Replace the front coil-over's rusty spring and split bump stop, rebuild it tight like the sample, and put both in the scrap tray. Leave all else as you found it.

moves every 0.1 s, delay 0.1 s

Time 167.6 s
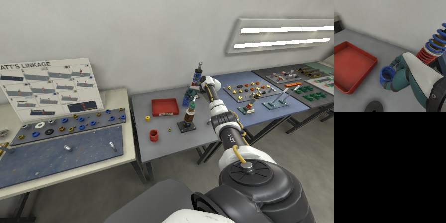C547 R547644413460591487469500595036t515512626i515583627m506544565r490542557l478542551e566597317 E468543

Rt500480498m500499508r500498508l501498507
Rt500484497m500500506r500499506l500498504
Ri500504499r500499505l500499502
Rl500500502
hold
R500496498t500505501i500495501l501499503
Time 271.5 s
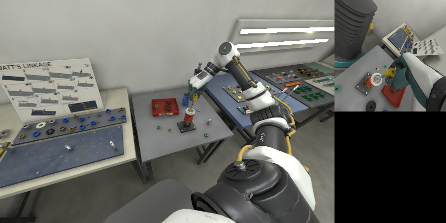C547 R541599360497600500411497455011t512529623i515564624m507545562r490543556l478542551e595577308 E468543

R498515502500500499500
R499515502499500501500
R499515502498500502500
R499515502
hold
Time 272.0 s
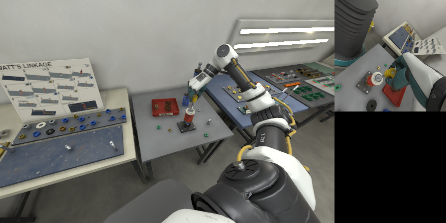C547 R541600360496600500411497454011t512529623i515564624m507545562r490543556l478542551e596577308 E468543

hold
hold
R498508502
R498505501
R498502501
R498501501
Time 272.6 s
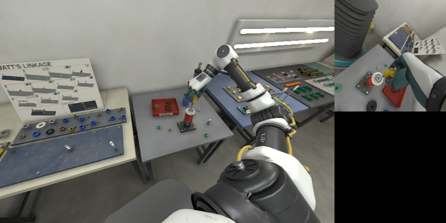C547 R541600360496600499411496454011t512529624i515564624m507545562r490543556l478542551e596577307 E468543

R498500501
hold
hold
R499499500
hold
hold
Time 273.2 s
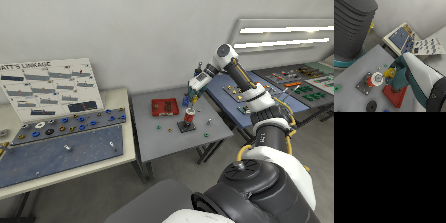C547 R541600359497600499411496454011t512528624i515564625m507545562r490543556l478542551e596577307 E468543

hold
R499498499
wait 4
R499498499
hold
hold
hold
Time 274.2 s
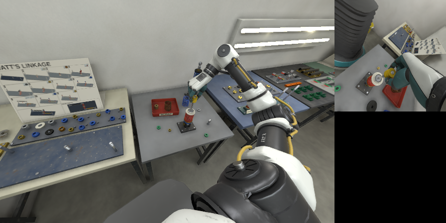C547 R541600359497600499411496454011t512528624i515564625m507545562r490543556l478542551e596576306 E468543

R499500500500501500500t504524492i504477491
R499501500t500502500i500498500
R499501500500501500500t500498500i500502500
Rt500496500i499504500
R499500501500501500500t501490499i500510500m500499502r500499502l500499501
R499498500500502500500t502490500i499512500m500498507r500498504l500498504
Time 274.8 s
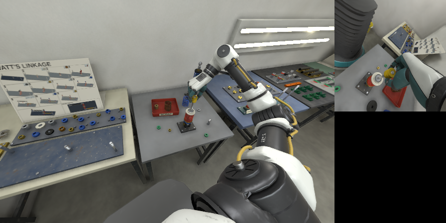C547 R541601359496600499410496456019t512523624i515569625m507545562r490543556l478542551e596576306 E468543

R499495499498504499500t502494500i499507500m500499508l501497504
R500494499496505498500i500502500m499499508r500499506l501498505
R500494500494507498500t501501500m499500506r500499505l501500503
R499495500493510498500r500500504l500500503
R499495499493512498500r500500502l500500503
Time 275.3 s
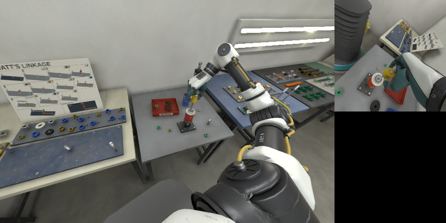C547 R541599359498600491406496466027t514517624i515576625m506543573r490540563l479540557e595577307 E468543

R500495499493512497500r500500502l500500502
R500495500492512497500
R500495500492513498500r500500502l501500501
R499496500492513498500
R500495500493513497500
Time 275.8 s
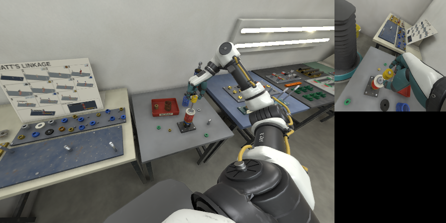C547 R541597359499598478401496488027t514518624i515576625m506543574r490541566l479539559e595577307 E468543

R500496500493512497500
R500497500493512498500
R500499499494511498500
R500499499495509498500
R499498499497505499500
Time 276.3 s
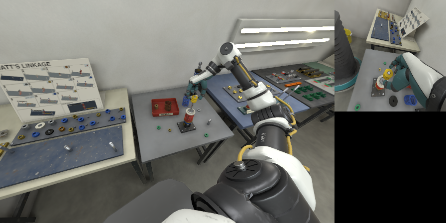C547 R541597360498594467400500507027t514518624i515576625m506543574r490541566l479539560e596576307 E468543

R499498499
hold
R500498498500500500500
hold
Rt501504500i500496500
R499499498500499500500
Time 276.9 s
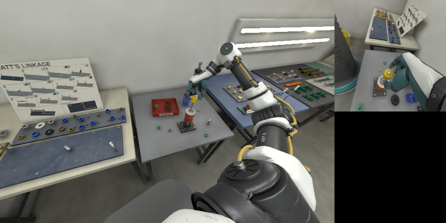C547 R541597360497594466400501509027t514518624i515576625m506543574r490541566l479539560e596576307 E468543

hold
Rt500503500i499496500
Rt500503500
Ri500496500
Rt500503500i500496500
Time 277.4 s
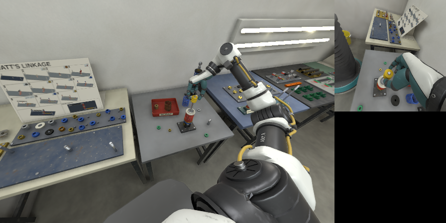C547 R541597359498594466400501508019t515523624i515570625m506543574r490541566l479539560e596576307 E468543

Rt500503500i500496500
Ri500496500
Rt500498500i500496500
Rt500506499i501494499r500500499
Rt502522494i504478493m500500498r500500497l500500498
Rt504537485i506465483m500500497
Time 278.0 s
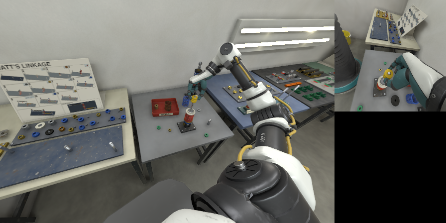C547 R541597359498594466400501508014t515526624i516566625m506543573r490541565l479539559e596576307 E468543

Rt504540482i506462480r500500497l501500497
Rt504540482i506461479m500500497r500500497
Rm500500497l501500497
Rt505539482m500500497r500500497
Rm500500497r500500497l500500498
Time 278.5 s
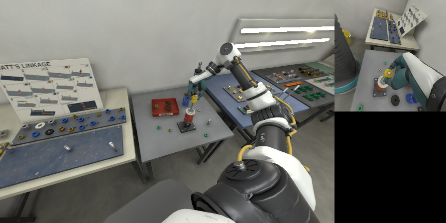C547 R541597359498594466400501509011t515528624i516565625m506543568r490540561l479539555e596576307 E468543

Rm500500497l500500498
Rm500500497r500501497l500500498
R500500499
R500502500m500501498l500501498
R500504501m500501498r499501498
R500507501
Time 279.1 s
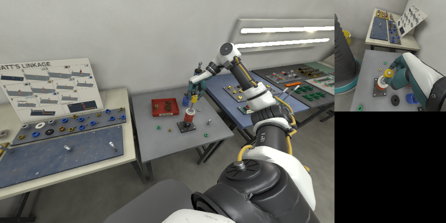C547 R541597360497594466400500508011t515528624i516565625m506544564r491541557l479540552e595577307 E468543

R500509502
R500510502m500501499r500502499l500501500
R500512502
R500514502
R500516501
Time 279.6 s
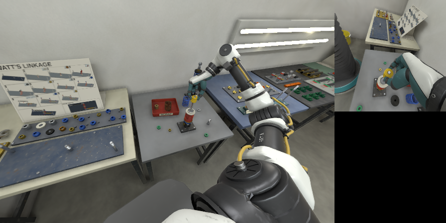C547 R542598361497594466400500508012t518528623i516565625m506545562r490543556l478541551e595578309 E468543

R499517501
R499517501
R499517501
R500517500
R500517500
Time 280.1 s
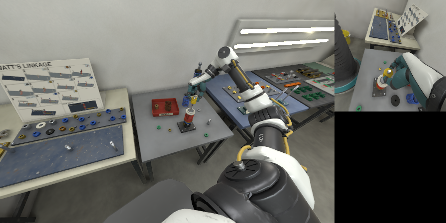C547 R541601361497594466400500508012t521528623i516565625m506545562r490543556l478541551e595579308 E468543

R500515500
R499513500
hold
hold
R500515500
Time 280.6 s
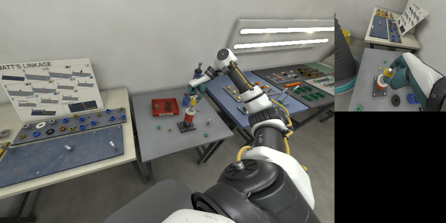C547 R542602361497594466400500508011t521529623i516565625m506545562r490543556l478541551e595579308 E468543

R500519500
R500523500
R499525500
R500526500
R500526500
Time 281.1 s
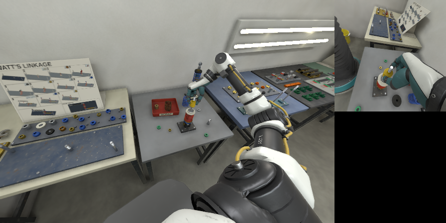C547 R542608361497594466400500508011t522529623i516565625m506545562r490543556l478541551e595581307 E468543

R500525500
R499525499
R500524499
R500522499
R500518500
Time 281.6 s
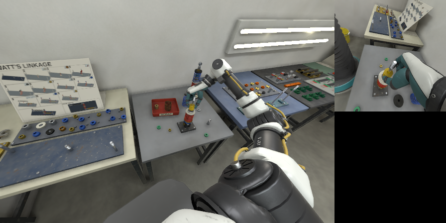C547 R542614361497594466400500508011t522529623i515565625m506545562r490543556l478541551e595583306 E468543

hold
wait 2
R500512499
R500514499
R499516499
R499517500
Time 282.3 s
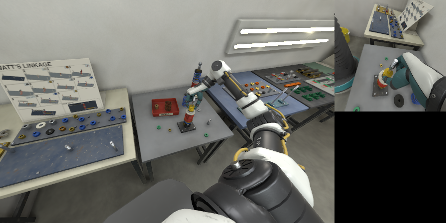C547 R542615361497594466400500508011t522529623i515565625m506545562r490543556l478541551e595584306 E468543

R500517500
R500517499
R500518499
R499500501500500500500
hold
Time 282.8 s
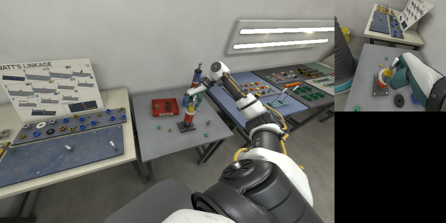C547 R542616362497594466400500508011t522529623i516564624m506545562r490543556l478541551e595584306 E468543

R499502500500500499500
hold
hold
hold
Rt501538483i507464482l500501500
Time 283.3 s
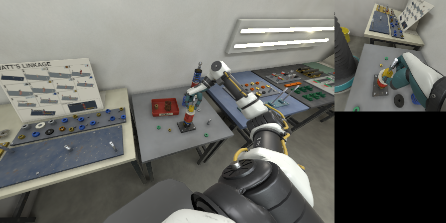C547 R541616361497594466400500508012t522528624i515564624m506545562r490543556l478542551e595583305 E468543

Rt501533486i505472489m500500501
Rt496511499i501492500m500499503r500499501
Rt495487503i499521503r500500503l501499502
Rt494467501i499533500m500499509r500496506l501499503
R499503500t494462499i499537498m500499506r500498508l501498505
Rt497471497i501524497m500500506l501498506
Rt499486497i502511498m500500504r500500504
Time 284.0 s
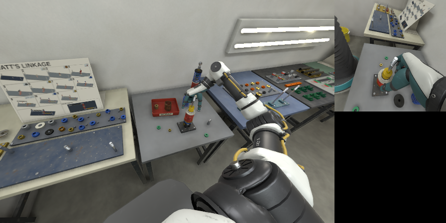C547 R541617361498594466400500508065t515492624i514602625m506543571r490540564l479540556e595584304 E468543

Ri501503499r500500502l500499503
R500497498t500505501i500495501
R500492500t500511501i500489501m500500501r500500501l500500501
R501485504500501500500t500512501i500484497
R506481512500506500500t500511498i500487494
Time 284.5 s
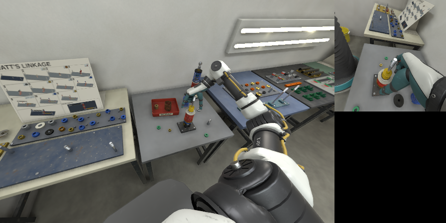C547 R541614362497594466400500509055t515498625i515593625m506544574r490540566l479539559e594583305 E468543

R511482520499512500500t499510493i500486484
R515495522499516501500t500512486i501488486
R516509519499518501500t500511484i500494491
R517518516499519501500t500505490i500497496
R516519514500519501500t500505494
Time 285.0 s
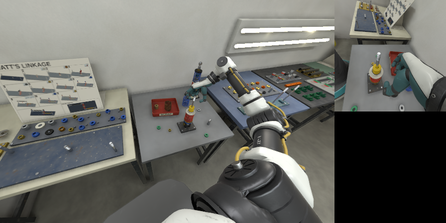C547 R548614372487593466406500534031t516515609i516577609m506544574r490540566l479539559e596581305 E468543

R514518512500518500500t500504500i501496499m500500499r500500499l500500499
R513517511500519500500t501502498i500500499m500500501r499500500l500500501
R512516511499519501500t501504499i501494498m500500499r500500499l500500499
R513516511500519501500t501500499i500501500m500500501r500500501l500500501
R513516510500518501500
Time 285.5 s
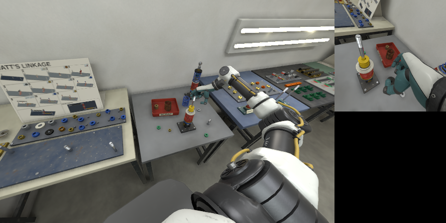C547 R554624379475592471422499563024t516519607i517572606m506544574r490540566l479539559e602575301 E468543

R513516510500518500500
R512516510499518501500
R512516510499519501500
R512516510499519501500
R512516510500519500500
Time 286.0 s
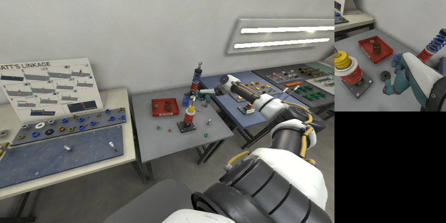C547 R561633385466592479446499584026t517518607i516575608m506544575r490540567l478539560e605571298 E468543

R512517511500518500500
R513518512500518500500
R514519513499519501500
R515521514499519501500
R517524516500518501500
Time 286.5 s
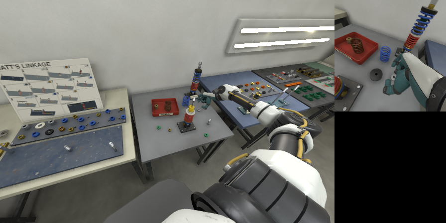C547 R567643392459591489475500597026t517518607i516575608m506544575r490540567l478539560e604579296 E468543

R518526517500516500500
R515522515500511500500
R510515510
R505507505
R502502501
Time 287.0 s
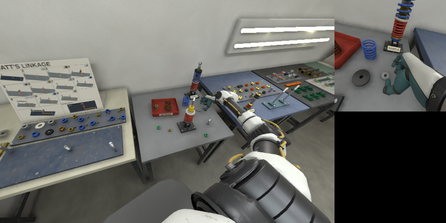C547 R574653399458590496491501600026t517518607i516575608m506544575r490540567l478539560e595593298 E468543

hold
hold
hold
R497504498
R495510498
R492517498
